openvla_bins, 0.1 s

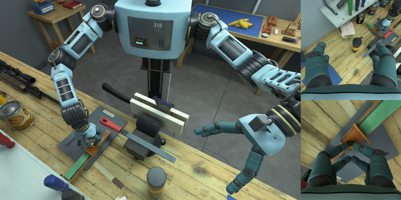R -271 190 739, 0 64 77, -97 19 -16, 8, tips 19 -12 129, 19 12 129, -19 7 127, -19 -6 127. L 153 130 365, -71 60 38, -31 -74 60, 112, tips 19 66 131, 19 -66 131, -19 -66 131, -19 66 131. Base. Camera 753, 0 -64 -77

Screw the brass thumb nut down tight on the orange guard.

131 129 127 127 154 157 9 128 126 129 128 130 129 128 130 129 128 126 129 128 128 128 128 128 128 255 128 128 128 128 128 128 128 128 128 128 128 128 128 128 128
